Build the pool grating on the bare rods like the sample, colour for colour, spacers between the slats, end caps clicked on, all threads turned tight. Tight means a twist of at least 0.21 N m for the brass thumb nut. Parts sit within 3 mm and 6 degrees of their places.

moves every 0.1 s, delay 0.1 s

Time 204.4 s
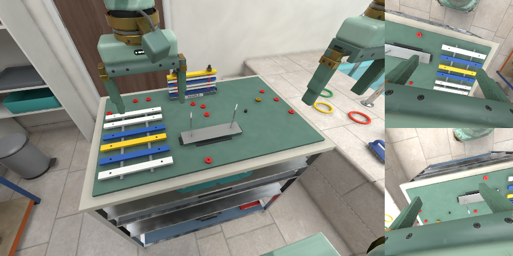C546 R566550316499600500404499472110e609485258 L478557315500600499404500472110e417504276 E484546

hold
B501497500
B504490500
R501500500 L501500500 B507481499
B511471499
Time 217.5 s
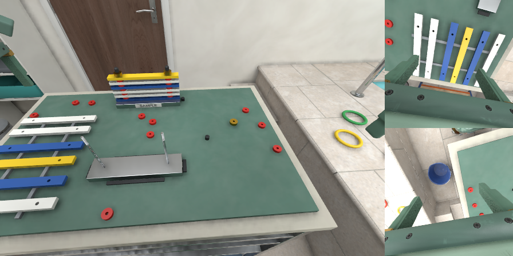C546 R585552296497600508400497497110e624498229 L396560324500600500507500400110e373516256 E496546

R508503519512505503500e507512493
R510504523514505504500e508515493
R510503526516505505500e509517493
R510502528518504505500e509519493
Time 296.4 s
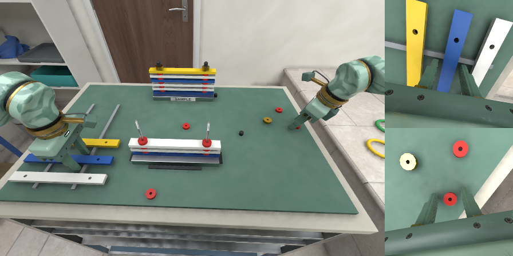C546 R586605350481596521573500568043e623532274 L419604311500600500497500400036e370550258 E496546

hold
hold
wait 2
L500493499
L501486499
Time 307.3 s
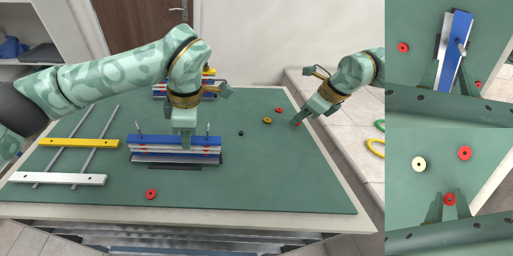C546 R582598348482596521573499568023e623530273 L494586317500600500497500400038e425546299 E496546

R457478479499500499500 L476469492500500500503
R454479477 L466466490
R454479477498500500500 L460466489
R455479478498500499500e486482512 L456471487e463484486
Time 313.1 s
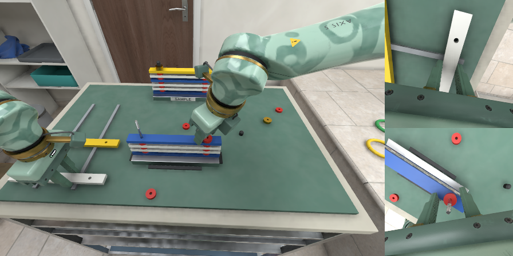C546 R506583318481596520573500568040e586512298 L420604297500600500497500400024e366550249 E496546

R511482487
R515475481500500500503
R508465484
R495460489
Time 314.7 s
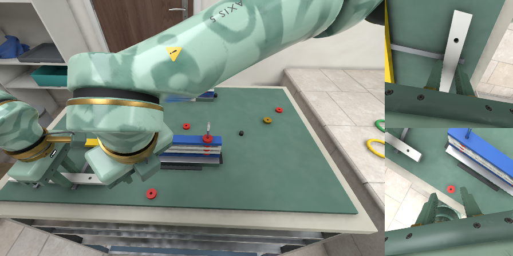C546 R471583290481596520573500568043e546507300 L420604298500600500497500400024e366550249 E496546

R501529499
R501517499
R500507499
hold
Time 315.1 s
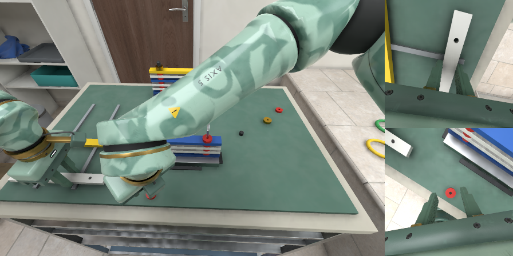C546 R471594290481596520573500568043e544511301 L420604298500600500497500400024e366550249 E496546

R501500500
hold
hold
hold
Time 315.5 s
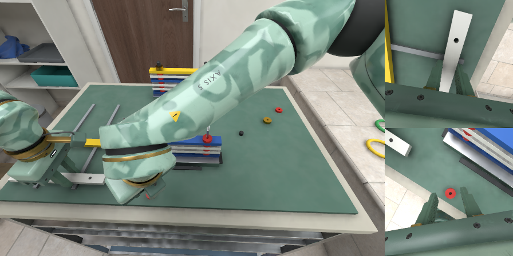C546 R471595290481596520573500568043e544512302 L420604298500600500497500400024e366550249 E496546

R500504500
R499510500
R499514500e494506501
R500516500e493508501
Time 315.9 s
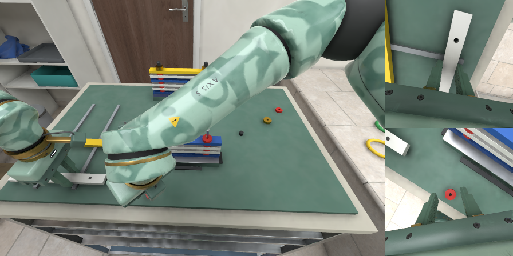C546 R471598290481596520573500568043e543513302 L420604298500600500497500400024e366550249 E496546

R500515500e495508502
R500513500
R500508500
R500504500
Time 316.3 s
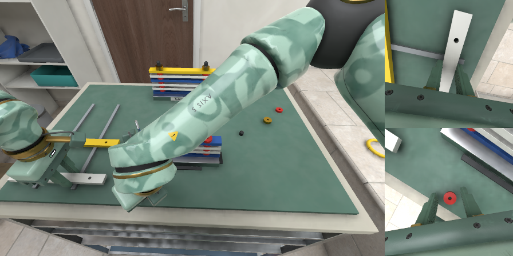C546 R471604290481596520573500568043e541516302 L420604297500600500497500400024e366550249 E496546

hold
hold
R500499499500500500474
hold
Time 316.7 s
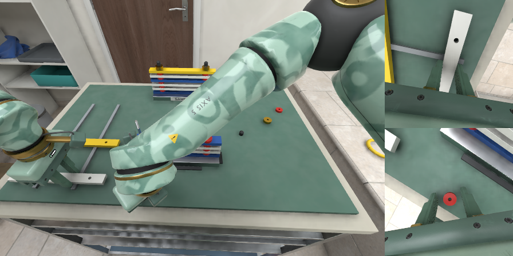C546 R470604290481596521573500568030e540517303 L420604297500600500497500400024e366550249 E496546

hold
R501500500
hold
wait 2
R500493500
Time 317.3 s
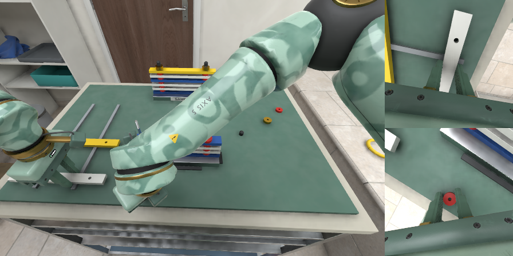C546 R471604290481596521573500568024e541517303 L420604297500600500497500400024e366550249 E496546

R500486501
R499476507499500499500
R498467514
R497461522498500498500
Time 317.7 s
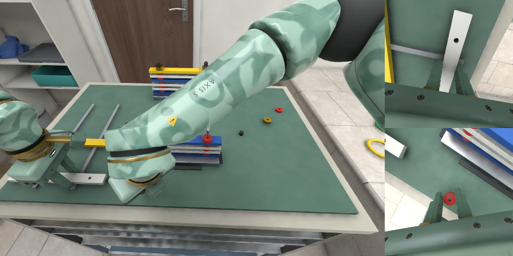C546 R470597293482596520573500568024e542514302 L420604297500600500497500400024e366550249 E496546

R497458528498500498500
R497456530498500498500
R497457529498500498500
R497460527499500498500
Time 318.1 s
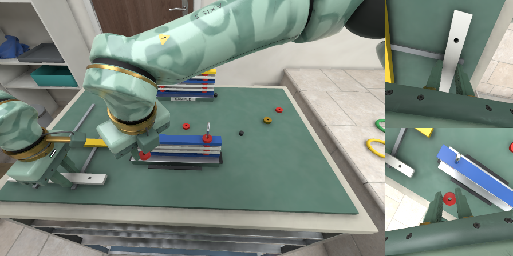C546 R469578305484597516573500568024e547506300 L420604297500600500497500400024e366550249 E496546

R497466524499500498500
R498479517
R499491509500500499500
R500497504
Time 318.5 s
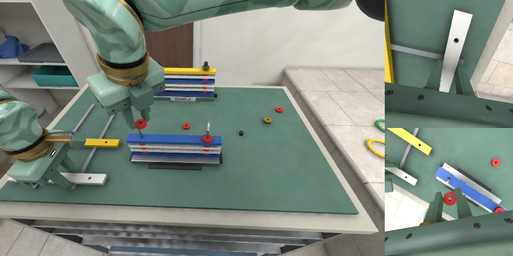C546 R468566314487598514573500569024e547502297 L420604297500600500497500400024e366550249 E496546

R500499501
hold
hold
R497500503
R493500506
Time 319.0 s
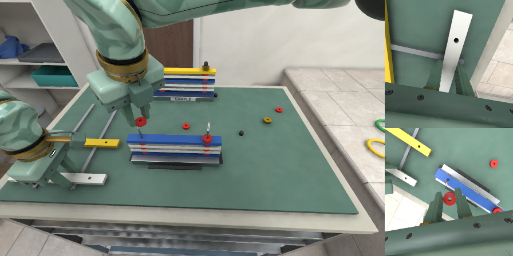C546 R468566314487598514573500568024e546502297 L420604297500600500497500400024e366550249 E496546

R491501508
R492501508
R493502507
R495502505
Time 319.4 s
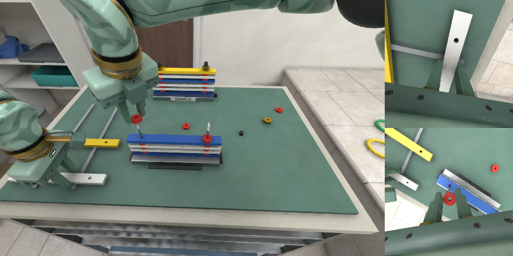C546 R464566318487598514573500569024e543503297 L420604297500600500497500400024e366550249 E496546

R498503502
R500503500
R500504499
R500506500
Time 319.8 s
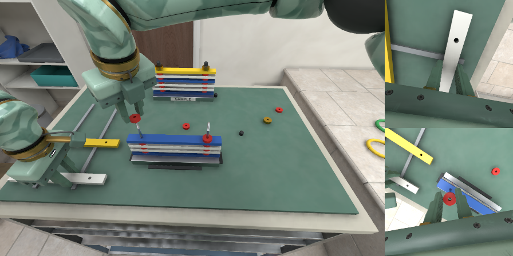C546 R463568319487598514573500568024e541505297 L420604297500600500497500400024e366550249 E496546

R500509500
R500511500
R499511500
R499510500
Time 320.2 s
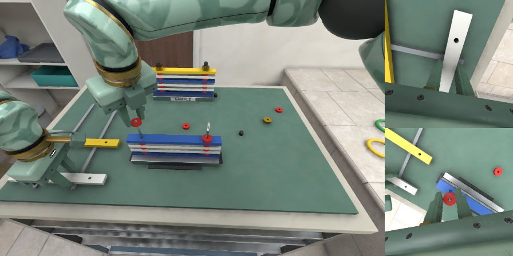C546 R463572319487598514573500568024e540507299 L420604297500600500497500400024e365550249 E496546

R500509500
R500510500
R501515499503500503500
R501519498506500506500
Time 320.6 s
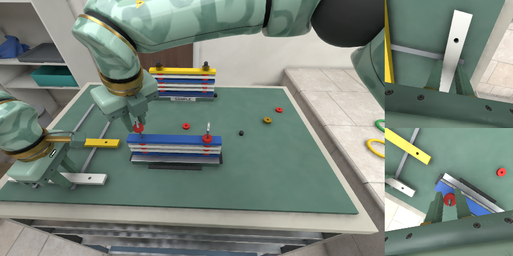C546 R463576319487598514573500568022e540509299 L420604297500600500497500400024e366550249 E496546

R501517498504500505500
R501512498
R501506498500500500500
R501502498
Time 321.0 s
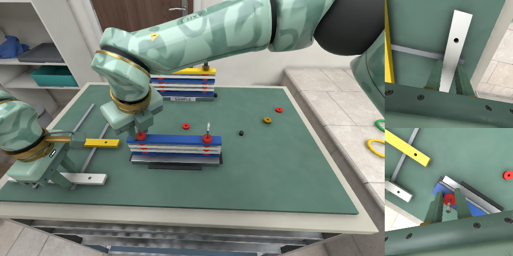C546 R463583319481596520573500568023e544512301 L420604297500600500497500400024e366550249 E496546

hold
hold
hold
R501501498500500499518 L500494499
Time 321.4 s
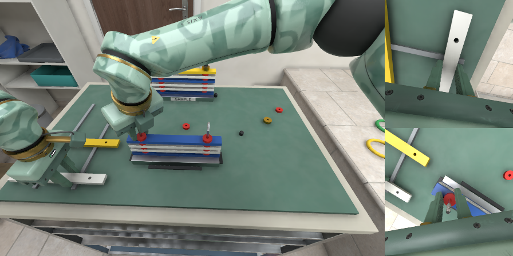C546 R463584319481596521573500568022e544512302 L420604297500600500497500400024e366550249 E496546

R501500498 L501486499
R503495496 L501474499
R507488494 L504465500
R519485490 L519466503499500500500
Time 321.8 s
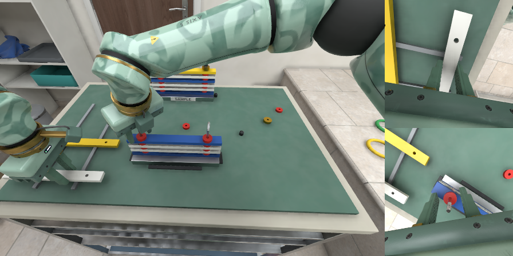C546 R464583318482596521573499568040e544511301 L420598297500600500497500400024e366547249 E496546

R532487490500500500503 L536472506498500501500
R543494503 L547478508
R548501518 L550482509499500500500
R549505524499500500500 L549484509
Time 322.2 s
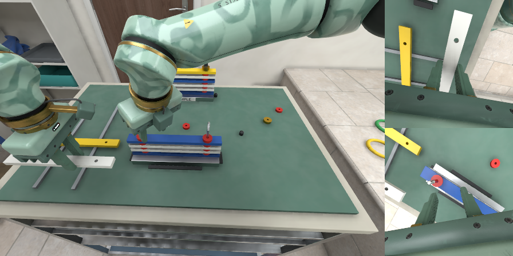C546 R476578317481596521573499568043e557507301 L433585300499600498497498400024e373544264 E496546

R548506525 L549484509499500499500
R549506525 L550484508
R550505525 L550484508499500500500e544494534
R549505524 L550484508499500500500
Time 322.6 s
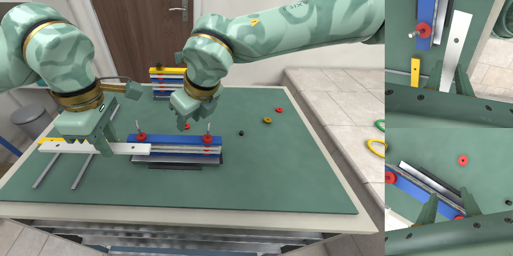C546 R497581328481596520573500568043e577510300 L455578304500600497497497400024e389540282 E496546

R548505524 L550484508
R548505525 L549484508499500499500
R549505525 L548484508
R549505525e526506487 L544485508
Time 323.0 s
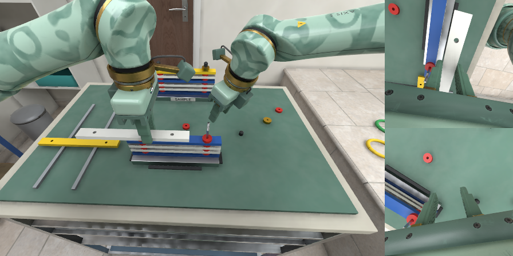C546 R519584339481596520573500568043e593514296 L477571308499600494497494400024e410536294 E496546

R549505525 L538487507500500500500
R548505525 L525494505
R548505525 L513500503
R548505525 L505502501
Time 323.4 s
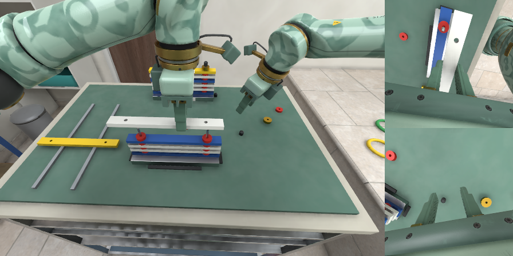C546 R541586351481596520573500568043e603518291 L493566311499600494498494400024e426530298 E496546

R549505525
R548505525
R548505525 L499499499
R545506524
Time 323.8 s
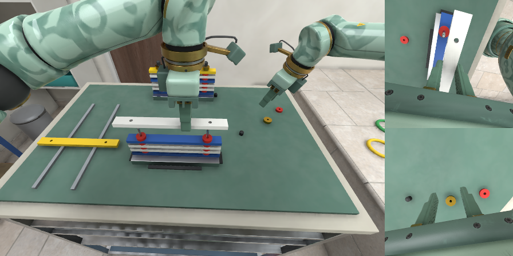C546 R562589362481596520573501568043e608523289 L495567311500600494497494400024e427531298 E496546

R539507520
R524509512
R510511505
R502507502
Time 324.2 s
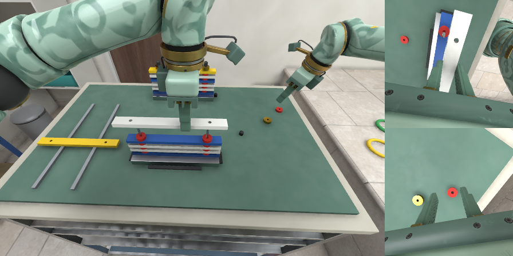C546 R579593371480596520573501568043e608528290 L495567311500600494497494400024e427531298 E496546

hold
hold
hold
R499505499 L500500503
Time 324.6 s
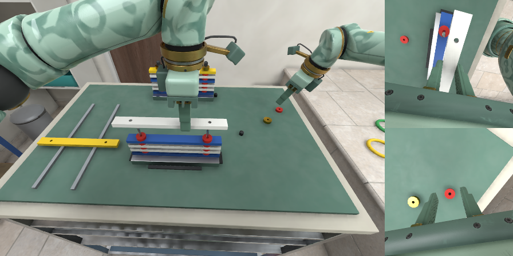C546 R579594371481596520573500568043e608528290 L495567311500600494497494400024e427531298 E496546

R499511499 L500500507500501500500
R499515499 L500500509
R499516499 L500500509
R499515499 L501501507
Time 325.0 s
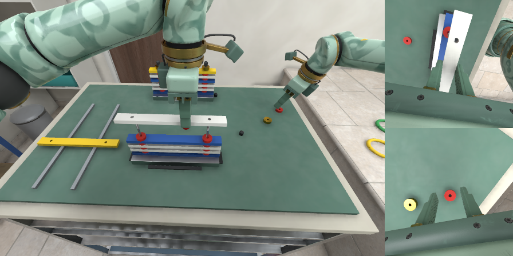C546 R579600371481596520573500568043e608531291 L495567315500600494497494400024e428530298 E496546

R499512499 L500502505
R500508500 L500502502
R500504500500500500474 L500502500
L500504499
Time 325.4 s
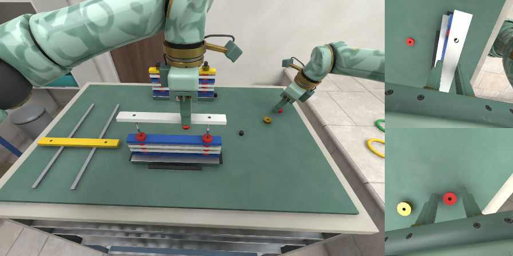C546 R579605371481596520573500568033e607533292 L495568317500600494497494400024e428531298 E496546

L500507499
L500509500e500511501
L499511501
L500511501
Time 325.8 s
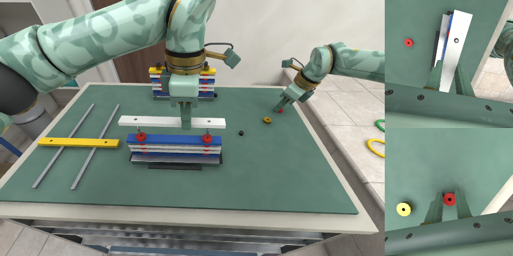C546 R579605371481596520573500568023e607534292 L495572317500600494497494400024e428533299 E496546

L500510501
L500508501
L499506501
L499504501
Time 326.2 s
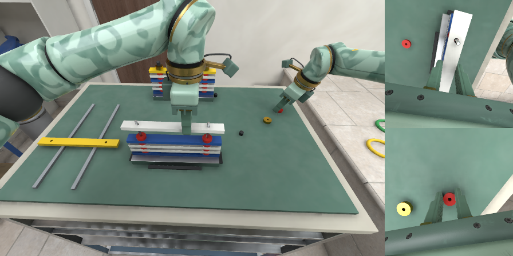C546 R579605371481596520573500568023e607534292 L495576317499600494497494400024e428537299 E496546

L499503501
L499502501
hold
hold
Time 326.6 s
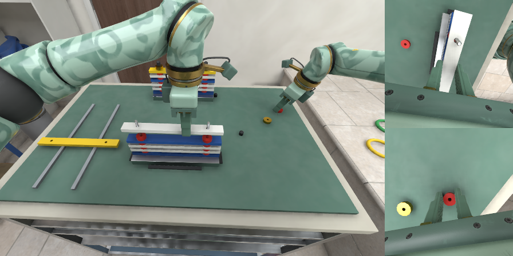C546 R579605371481596520573500568023e607534292 L495577317500600494497494400024e427538299 E496546

L500507500504501500500
L501515500507501500500
L501514500
L500508499502500500500
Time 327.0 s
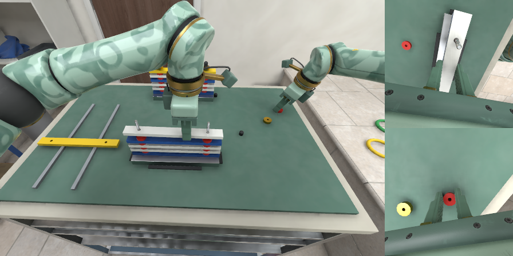C546 R579605371481596520573500568023e607534292 L495582317499600500496500400024e426541299 E496546

L500504500
hold
hold
hold
R500494499 L500501500500500500514
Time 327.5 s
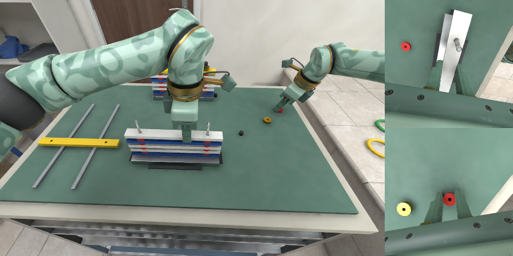C546 R579605371481596520573500568023e607534292 L495583317500600500496500400024e426542299 E496546

R498488498 L500500500
R491482492 L499493499
R481478484500500499500e504480493 L497486499
R472478475499500499500e505479491 L487478500
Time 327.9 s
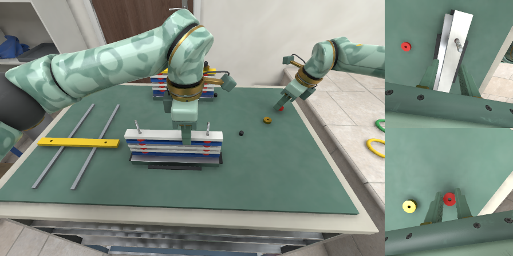C546 R577600369481596520573500568023e608531290 L495582317500600500496500400038e426541299 E496546

R466480470 L475473502500500500503
R463481468498500499500 L464472504
R463482468 L457473506e465485489
R463481469 L453477506
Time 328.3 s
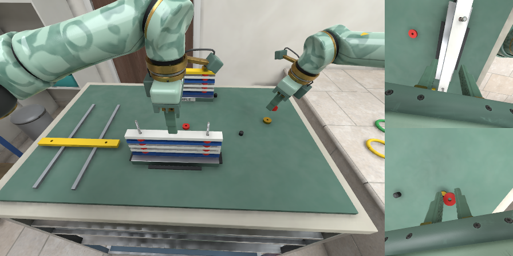C546 R563592358483597519573499568023e610523287 L485572318500600500497500400041e418534297 E496546

R463481469498500500500 L451484506
R463481468 L449490506
R462481468498500499500 L447496507
R463481468 L448504507
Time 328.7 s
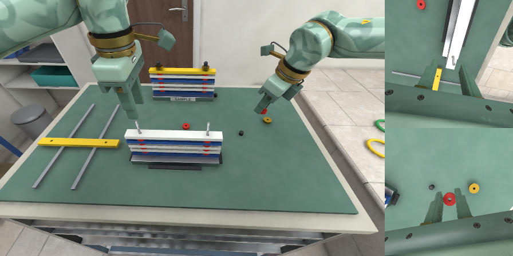C546 R547583344484597518573500568023e609517286 L463564321500600500496500400041e401529289 E496546

R463481468499499499500e485481503 L450511507
R464482469e482481504 L454521506
R463481469498500500500e480482505 L458529505
R463481469498500499500 L462535505
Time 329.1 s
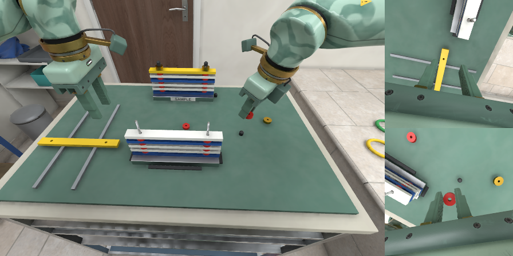C546 R531575331486597517573499569023e602509287 L442569324501600500496500400041e387531280 E496546

R464481470 L465538505
R468483472499500500500 L470537504e487522487
R473487476498500500500 L476533503
R482494484 L486525503
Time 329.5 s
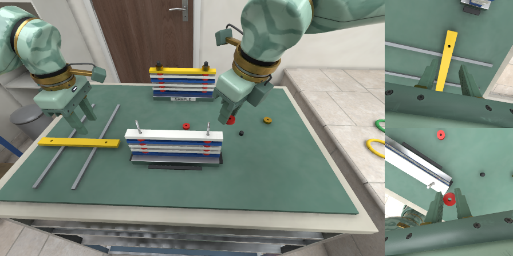C546 R514566316487598515573499568023e590500290 L425587326500600500496500400041e378542271 E496546

R491500492 L495516501
R497501497 L500507500
hold
hold
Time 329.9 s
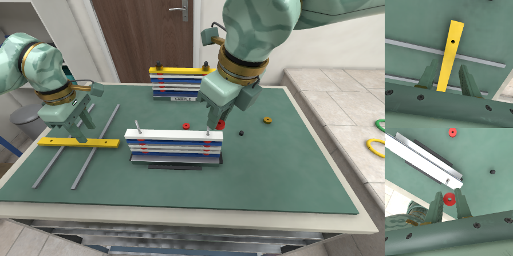C546 R511566313487598514573500568023e588500290 L422593327500600500496500400041e377544270 E496546

R496500503 L497505499
R493500507 L495511500
R491501509 L494515500500499500500
R491501509 L494516500
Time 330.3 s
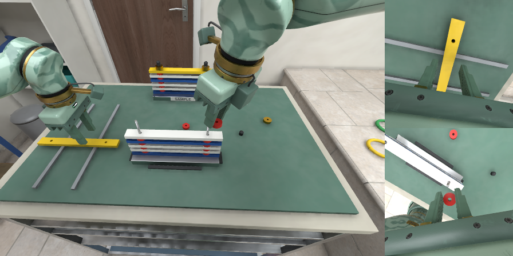C546 R508566315487598514573500568023e585500292 L421597327500600500497500400041e376546269 E496546

R493502508 L496515500
R495503505 L499513500
R498503502501500500500 L500509499
R500502500 L500504499500500500474
